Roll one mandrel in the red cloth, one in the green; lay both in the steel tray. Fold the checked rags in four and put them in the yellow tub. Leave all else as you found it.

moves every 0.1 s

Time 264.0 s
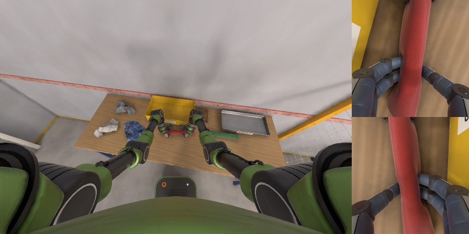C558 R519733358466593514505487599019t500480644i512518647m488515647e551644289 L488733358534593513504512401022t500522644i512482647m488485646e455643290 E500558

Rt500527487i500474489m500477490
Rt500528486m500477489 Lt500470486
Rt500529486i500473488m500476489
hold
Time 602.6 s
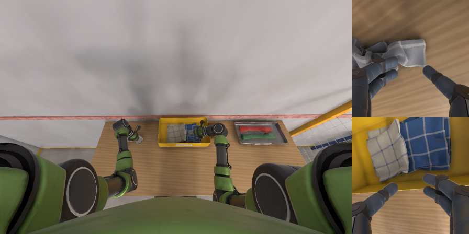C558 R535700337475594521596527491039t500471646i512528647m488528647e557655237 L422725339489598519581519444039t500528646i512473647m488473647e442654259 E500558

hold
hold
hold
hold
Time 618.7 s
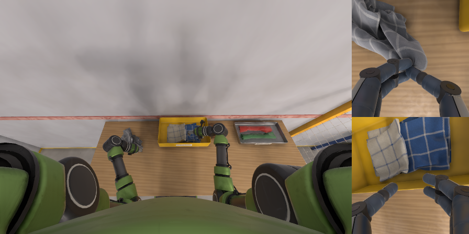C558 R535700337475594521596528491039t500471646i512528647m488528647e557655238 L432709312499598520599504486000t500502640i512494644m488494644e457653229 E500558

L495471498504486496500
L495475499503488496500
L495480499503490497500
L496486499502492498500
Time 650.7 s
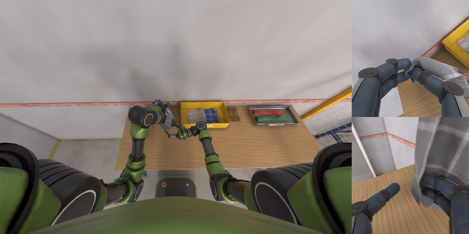C558 R488687344412526540542500591035t500474645i512526646m488526647e556655254 L481633355500547588567565465000t500505641i512493644m488492644e449655252 E500558

Rt500500501i500499500m500500501
R500499500t500507499i500495499m500495499
Rt500501500i500499500m500498499
Rt500507498i500493499m500492498
Rt500498501i500501501m500501501
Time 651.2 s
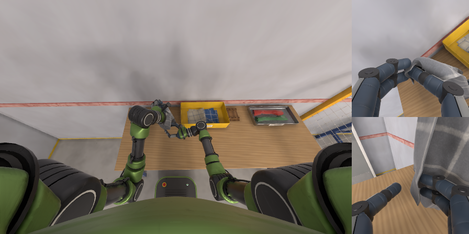C558 R488687344412526540542500591025t500478644i512521646m488521646e556655254 L481633355500547588567565465000t500505641i512493644m488492644e449655252 E500558

Rt500500501i500500501m500500501
R499499499t500506499i500496499m500496499
Rt500500501i500499500m500499500
R499500500t500509497i500492498m500492498
Rt500500501i500499501m500499501
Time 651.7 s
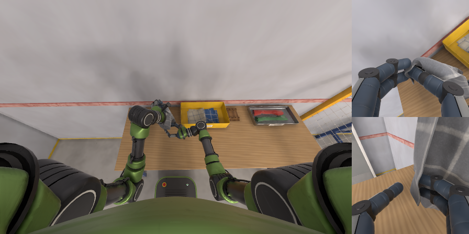C558 R488687344412526540542500591021t500481645i512519646m488519646e556655254 L481633355500547588567565465000t500505641i512493644m488492644e449655252 E500558

R500500500t500506498i500496499m500496499
Rt500497502i500502501m500502501
Rt500500502i500499501m500499501
Rt500502500i500498500m500498500
Rt500501500i500498500m500499500
Ri500499500
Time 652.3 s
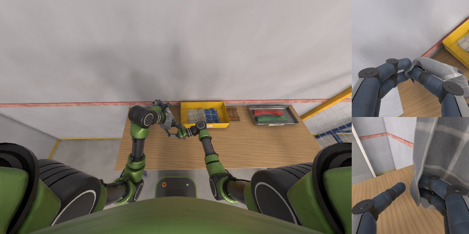C558 R488687345412526540542500591015t500484645i512516646m488516646e556654255 L481633355500547588567565465000t500505641i512493644m488492644e449655252 E500558

Rt500501501i500497501m500498501
R499499500t500504499i500497499m500497499
Rt500502500i500498500m500498500
Rt500507497i500495498m500495498
R500500499t500499500i500501500m500501500
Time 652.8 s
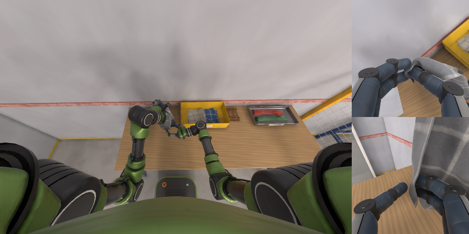C558 R487687345412526540542500591007t500488644i512512646m488512646e556654255 L481633355500547588567565465000t500505641i512493644m488492644e449655252 E500558

R500500499t500505498i500496499m500496499
R500500500t500499502i500499501m500499501
Rt500504499i500496499m500496499
Rt500513494i500489496m500489496
Rt500502499i500498499m500498499
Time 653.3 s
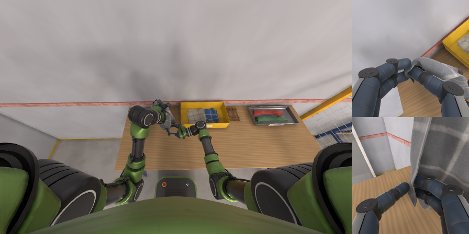C558 R487687345412526540542500591000t500493643i512508645m488508645e556654255 L481633355500547588567565465000t500505641i512493644m488492644e449655252 E500558

Rt500505498i500496499m500496499
Rt500511494i500491496m500491496
Rt500520488i500483492m500483492
Rt500522487i500482491m500482491
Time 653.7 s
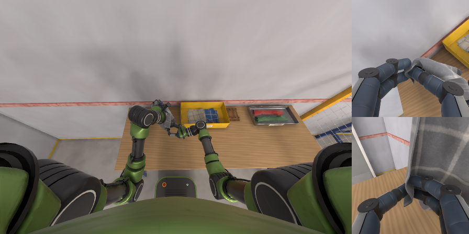C558 R487687345412526540542500591000t500495642i512505644m488506644e556654255 L481633355500547588567565465000t500505641i512493644m488492644e449655252 E500558

Rt500521487
Ri500483491m500483491
hold
hold
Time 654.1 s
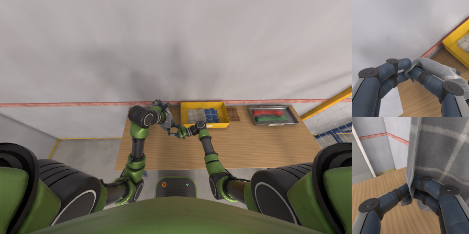C558 R487688345412526540542500591000t500496641i512505644m488506644e556654255 L481633355500547588567565465000t500505641i512493644m488492644e449655252 E500558

hold
hold
hold
hold
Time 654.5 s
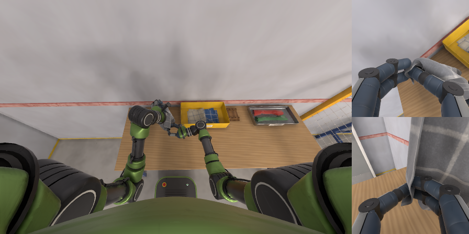C558 R487688345412526540542500591000t500496641i512505644m488506644e556654255 L481633355500547588567565465000t500505641i512493644m488492644e449655252 E500558

hold
hold
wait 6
R502499500500501498500 L498501499
R505499501501502497500 L497503500500500501500
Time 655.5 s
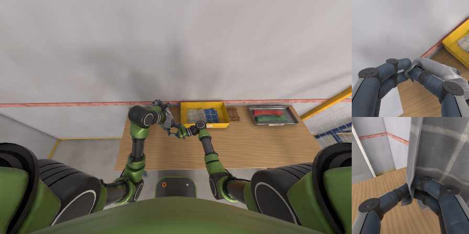C558 R487688345412526540542500591000t500496641i512505644m488506644e556654255 L480633355500547588567565465000t500505641i512493644m488492644e449655252 E500558

R509499502502503494500 L494505500500501502500
R512499502503503492500 L493506500499501502500
R515499502503504490500 L491507501499502503500
R516498503503505489500 L491508501499502503500
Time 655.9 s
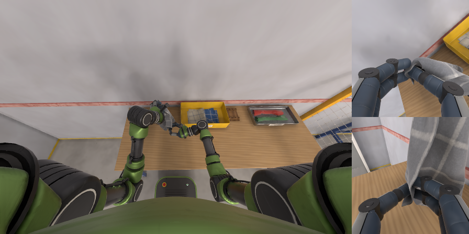C558 R491688346416532544545494589000t500496641i512504644m488505644e557655253 L478635355499548588565567464000t500505641i512493644m488492644e449655252 E500558

R517498503503506489500 L490509502499502503500
R516498503504506489500 L491510501499502503500
R516497504504506489500 L491511501499502503500
R516497504504505488500 L491511501499502504500
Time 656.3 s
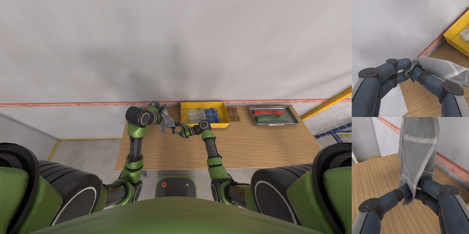C558 R497687348424541551549484586000t500497641i512504644m488505644e557655249 L475639356500549587562569461000t500505641i512493644m488492644e448655250 E500558

R516496504504506488500 L491511501498502503500
R516496504504506488500 L491512501498502503500
R515496503504506489500 L492513501499501503500
R514495503503505489500 L492514501499501504500
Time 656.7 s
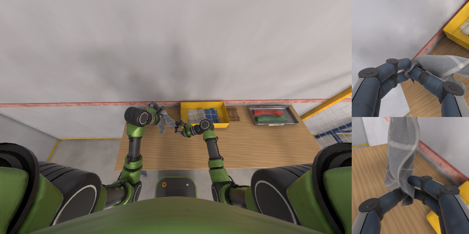C558 R503686350435548558552473581000t500497641i512504644m488505644e558655246 L472643357500551586558570459000t500505641i512493644m488492644e448655249 E500558

R514495503503505488500 L493514501499502504500
R513494504503506488500 L493514501499502503500
R513494504504506488500 L494514501499502503500
R513494505504506488500 L494514500499502503500
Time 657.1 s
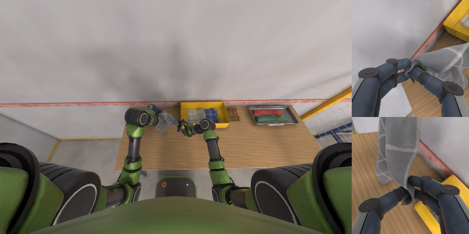C558 R508685352446554564552463576000t500497641i512504644m488505644e558655244 L469648358500552586554572457000t500505641i512493644m488492644e447655247 E500558

R512493504504506488500 L495515500498502503500
R512493504504506488500 L495516500498502503500
R511492504504505489500 L495516500499502503500
R511492505504505489500 L495516500499502504500
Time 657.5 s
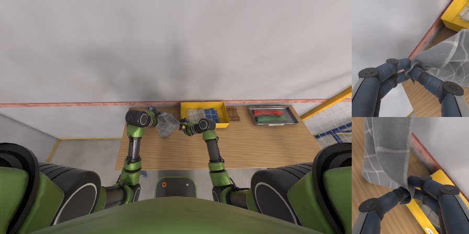C558 R513683354458558570551452571000t500497641i512504644m488505644e558655243 L468654358500553585551573454000t500505641i512493644m488492644e447655246 E500558

R510492505503505488500 L496516500499502504500
R510492505503506488500 L497516501499502503500
R510492505504506488500 L498517501499502503500
R509491504504506489500 L498518500499502503500
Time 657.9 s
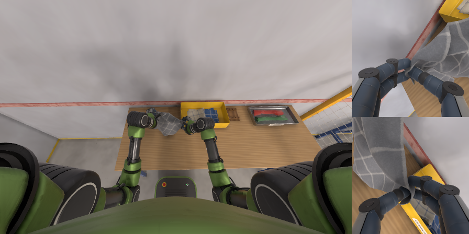C558 R516680356471560574548442566000t500497641i512504644m488505644e558655243 L466660359500555584546574452000t500505641i512493644m488492644e447655244 E500558

R508491504504506488500 L499518499499502503500
R508490504504506488500 L499518499498502503500
R507490505504505488500 L500518500498502503500
R506491505503505489500 L500519500498502504500
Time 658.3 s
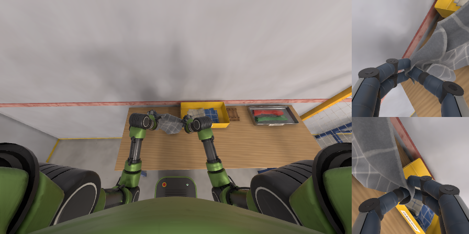C558 R520677358485560579544432559000t500497641i512504644m488505644e558655244 L466667359500556583542575449000t500505641i512493644m488492644e447655243 E500558

R505491505503505489500 L501518500
R505491504503505490500 L501516500499502503500
R504493503503504492500 L501512500
R503494502502503494500 L501509499500501502500
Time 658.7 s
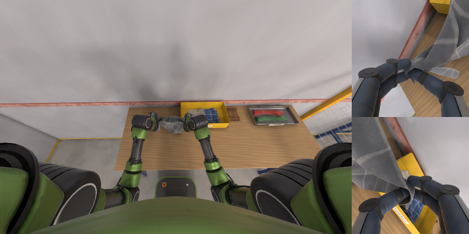C558 R522674360496558581538426555000t500497641i512504644m488505643e558655246 L466673360500557582539576447000t500505641i512493644m488492644e447655242 E500558

L501505499
hold
hold
hold
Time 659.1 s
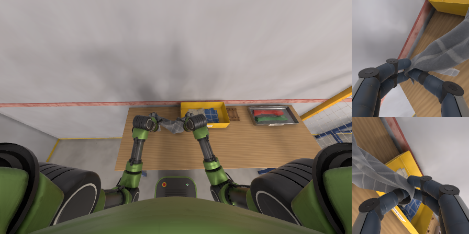C558 R522674360499557582537424554000t500497641i512504644m488505643e557655247 L466674360499557582538576447000t500505641i512493644m488492644e447655242 E500558

hold
hold
hold
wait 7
R500496498501500500500 L499496498
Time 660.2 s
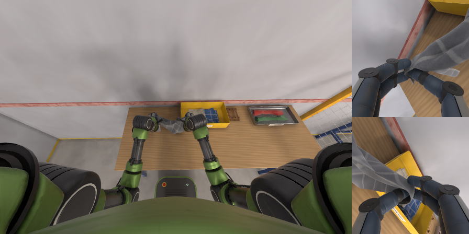C558 R522674360499557582537424554000t500497641i512504644m488505643e557655247 L466674360499557582538576447000t500505641i512493644m488492644e447655242 E500558

R501492498 L499492498501500500500
R502487498502500500500 L498486498502500500500
R503483498503500500500 L497482497503500500500
R504479497504500500500 L496479497504500500500
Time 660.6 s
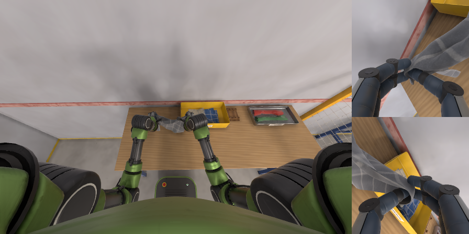C558 R522670360499556583537423552000t500497641i512504644m488505643e557655247 L466670359499556583538577449000t500505641i512493644m488492644e447655242 E500558

R504477496504500500500 L496477496504500500500
R504476496504500500500 L496477497504500500500
R504478497504500500500 L497478497504500500500
R503482498 L498482498
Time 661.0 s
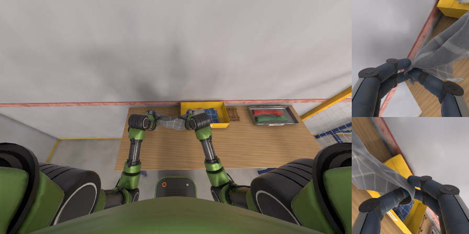C558 R524662360499552586537421549000t500497641i512504644m488505643e558655246 L464663359500552585538579452000t500505641i512493644m488492644e447655242 E500558

R503487498503500500500 L498486498502500500500
R501492498
hold
R500498499 L500498498501500500500
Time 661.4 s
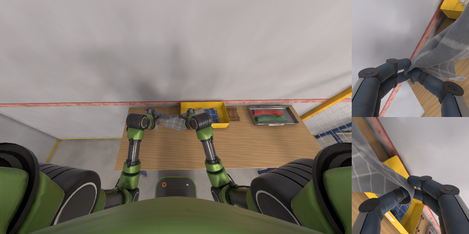C558 R524659359499550587537420547000t500497641i512504644m488505643e558655246 L464659359500551586538580453000t500505641i512493644m488492644e447655242 E500558

hold
hold
hold
hold
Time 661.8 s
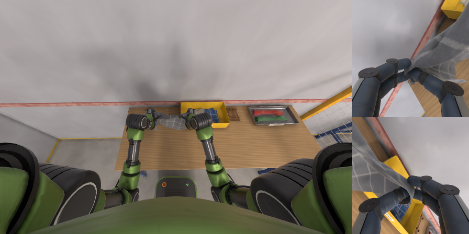C558 R524659359499550587537420547000t500497641i512504644m488505643e558655246 L464659358500550587538580454000t500505641i512493644m488492644e447655241 E500558

hold
hold
hold
hold
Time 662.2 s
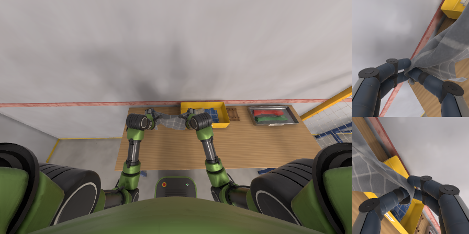C558 R524659359499550587537420547000t500497641i512504644m488505643e558655246 L464659358500550587538580454000t500505641i512493644m488492644e447655241 E500558

hold
hold
hold
hold
hold
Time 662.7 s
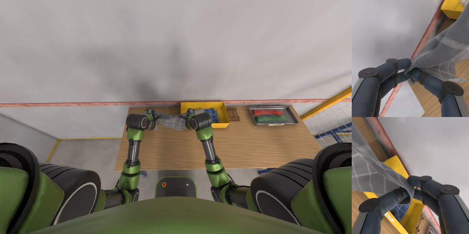C558 R524659359499550587537420547000t500497641i512504644m488505643e558655246 L464659358500550587538580454000t500505641i512493644m488492644e447655241 E500558

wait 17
R501505498499500500500 L500506499499500500500
R501511498498500500500 L500513499498500500500
R501519498497500500500 L500522499497500500500
R501525498496500500500 L500528499497500500500
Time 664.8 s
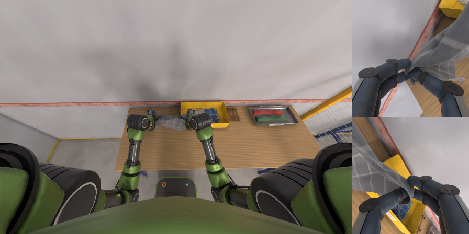C558 R525662359499551586537421548000t500497641i512504644m488505643e558655245 L464663359500552586538579452000t500505641i512493644m488492644e447655241 E500558

R502530497495500500500 L499534499496500500500
R502532496495500500500 L499537498495500500500
R502533494495500500500 L499537498494500500500
R501532492494500500500 L500536498494500500500
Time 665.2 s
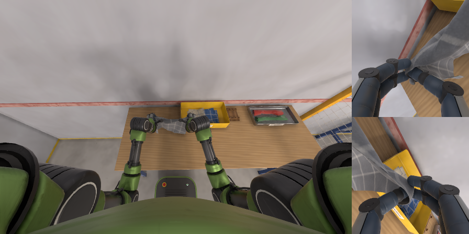C558 R525673358499556583537424553000t500497641i512504644m488505643e558655243 L464676358500557583538576448000t500505641i512493644m488492644e446655239 E500558

R501530488494500500500 L499534497494500500500
R501528484494500500500 L499532494494500500500
R501527478494500500500 L499530489494500500500
R501525474494500500500 L500529483494500500500
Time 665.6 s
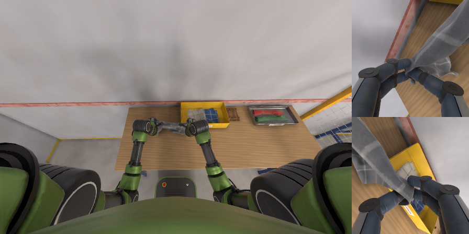C558 R525684353499562578537428558000t500497641i512504644m488505643e560655240 L463687357500562578538572443000t500505641i512493644m488492644e446655239 E500558

R501525470494500500500 L500528476493500500500
R501524468494500500500 L500527471493500500500
R501523467494500500500 L500525467493500500500
R500523466494500500500 L500525463494500500500
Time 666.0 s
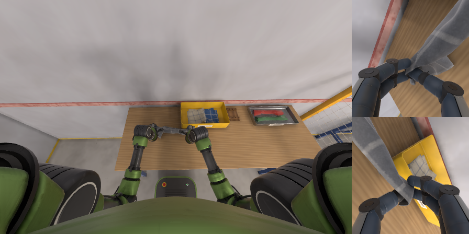C558 R526693343499568574537432563000t500497641i512504644m488505643e563654233 L463697348499568573538568437000t500505641i512493644m488492644e445654233 E500558

R500522465494500500500 L500523461494500500500
R501522465494500500500 L500523460493500500500
R501522466494500500500 L500521460493500500500
R501522468493500500500 L500521461493500500500
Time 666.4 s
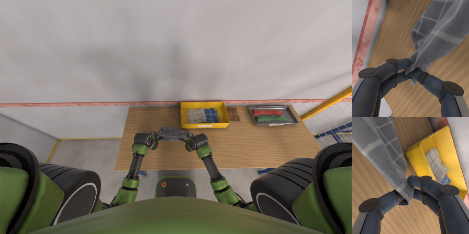C558 R526701331499573569537437568000t500497641i512504644m488505643e566652226 L463706335499574567538562432000t500505641i512493644m488492644e444652224 E500558

R500521469493500500500 L499520463493500500500
R500520469493500500500 L499519465493500500500
R500520469493500500500 L499518465493500500500
R500519469493500500500 L500517465492500500500
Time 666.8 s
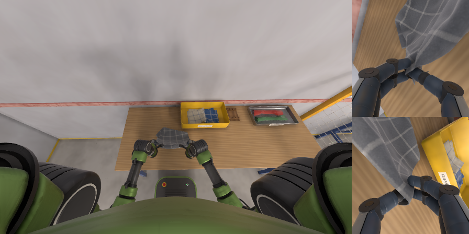C558 R526708321499578562537442573000t500497641i512504644m488505644e570651221 L463713322499579561538557427000t500505641i512493644m488492644e442650216 E500558

R500519468493500500500 L500517464492500500500
R500518468492500500500 L500516463492501500500
R501519468492499500500 L500516463492500500500
R501519468492500500500 L500515463492500500500
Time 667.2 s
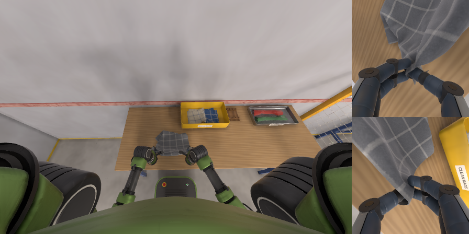C558 R526715310499583555537449578000t500497641i512504644m488505644e573649217 L463718310499585553538550422000t500505641i512493644m488492644e440648210 E500558

R500519468493500500500 L500515463492500500500
R500519468493500500500 L500515462492500500500
R500519467492500500500 L500514461492500500500
R500519467491500500500 L500513460491500500500
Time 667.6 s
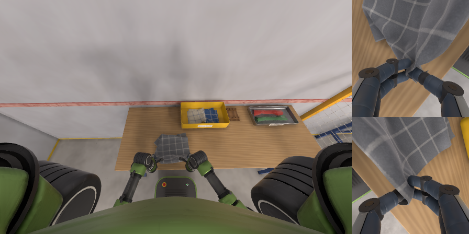C558 R526722299499588548537456582000t500497641i512504644m488505644e577647215 L463724296499589545538542418000t500505641i512493644m488492644e437645205 E500558

R500519468491500500500 L500514461491500499500
R500520470491499500500 L500515464491500499500
R501522475491500500500 L500518472492500500500
R501522481492500500500 L500520480493500500500
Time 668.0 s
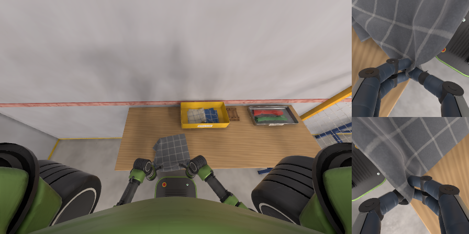C558 R526729288500592538537465586000t500497640i512504644m488505644e580646215 L463729284500593536538533414000t500505641i512493644m488492644e434642201 E500558

R500520489494500500500 L500520488495500500500
R500517494496500500500 L500518493496500500500
R500511497 L500512497
hold
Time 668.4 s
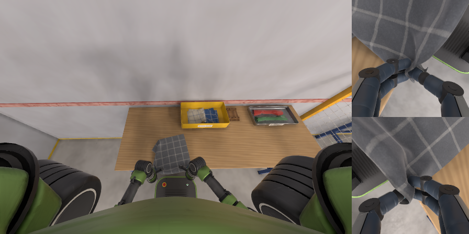C558 R526735285500594533537470588000t500497640i512504644m488505644e579647216 L463735280500595531538529412000t500505641i512493644m488492644e434643203 E500558

R500501499
hold
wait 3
R500500502 L500500502
hold
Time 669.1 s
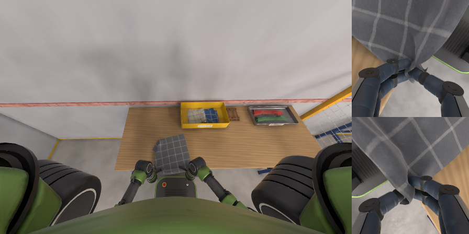C558 R526735284500595533537470588000t500497640i512504644m488505644e579647216 L463736280500595531538528412000t500505641i512493644m488492644e434643203 E500558

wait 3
Rt500517491i500485492m500485493 Lt500484492i500514493m500515493
Rt500507498i500493497m500493498 Lt500487494i500512495m500512495
Rt500492503i500505501m500505502 Lt500489495i500510496m500511496
Rt500488505i500509502m500508503 L500499500t500497499i500504498m500504498
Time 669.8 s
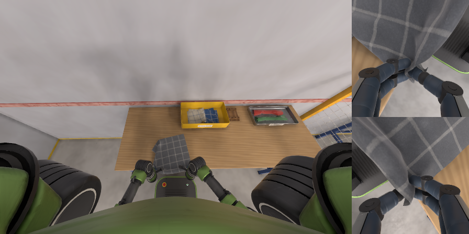C558 R526735285500595533537470588000t500496642i512506645m488507645e579647216 L463736281500595531538528412000t500505641i512492645m488492645e435644203 E500558

R500499500t500483504i500512501m500512502 Lt500509503i500494501m500494501
Ri500510501 L500498500t500513504i500491502m500491502
R500498500t500492500i500508500m500508500 Lt500517504i500487502m500488502
Rm500504500 Lt500511502i500491501m500492501
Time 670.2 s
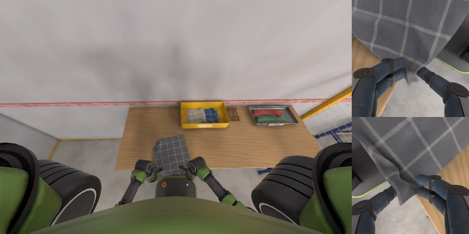C558 R526735285500595533537470588022t500480645i512518646m488519647e579647216 L463735281500595531538528412019t500519645i512483646m488482647e435644203 E500558

R500498500t500496500i500505500m500505500 L500499500t500508500i500492500m500493500
L500498500t500504500
R500498500t500494500i500506500m500506500 Lt500505500i500494500m500494500
L500498500
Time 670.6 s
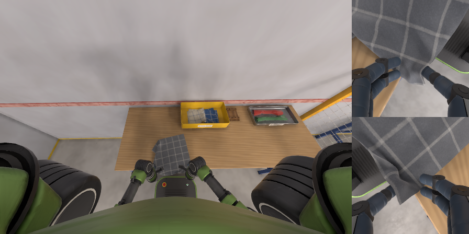C558 R526735285500595533537470588032t500475645i512524646m488524647e579647216 L463735281500595531538528412032t500525645i512476646m488476647e435643203 E500558

R501496500t500496500i500504500m500504500 L500496500t500504500i500496500m500496500
R502491500500502501500 L499492500500498499500
R503484501499504502500t500496500i500504500m500504500 L498485502500496498500t500504500i500496500m500496500
R505478503499507502500t500497500 L497478503500493498500
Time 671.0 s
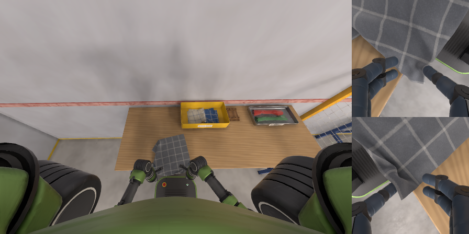C558 R527731285499595532540471587040t500471645i512528646m488528647e579647214 L463732281500595531541528413040t500529645i512472646m488472647e435643202 E500558

R506475505498509503500t500495500i500506500m500505500 L495475505499492498500t500505500i500495500m500495500
R506474507498510503500i500504500 L494474506499490497500
R506478510497512504500t500494500i500506500m500506500 L492478508498489496500t500505500i500495500m500494500
R505484513497513503500 L491483510498487496500i500496500m500496500
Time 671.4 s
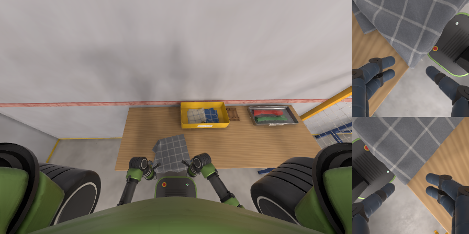C558 R529723288499596529552475582051t500466645i512533646m488533647e576646211 L461723283500596529552525419050t500534645i512467646m488467647e440642199 E500558

R504489518497515504500t500494500i500506500m500506500 L489489512497486497500t500505500i500494500m500494500
R503492523498515504500 L487492514497485497500t500504500
R502494529498516504500t500494500i500506500m500506500 L485494516497485497500t500506500i500494500m500494500
R502495534498516504500t500496500 L483495519497484496500
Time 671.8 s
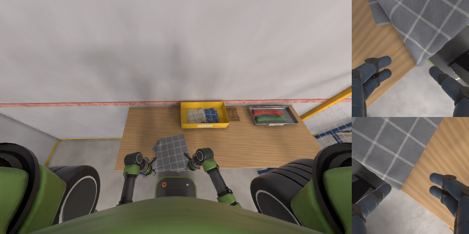C558 R530720296500596527567480572062t500460645i512539646m488539647e570648212 L456720288499597526567519428061t500540645i512461646m488461647e449644202 E500558

R502496538497516504500t500494500i500506500m500506500 L482496520496484496500t500506500i500494500m500494500
R502497542497516504500t500496500 L482496522496484496500
R501497544497516504500t500494500i500506500m500506500 L482497522496484496500t500506500i500494500m500494500
R501498545497516504500 L483497524496484497500t500504500
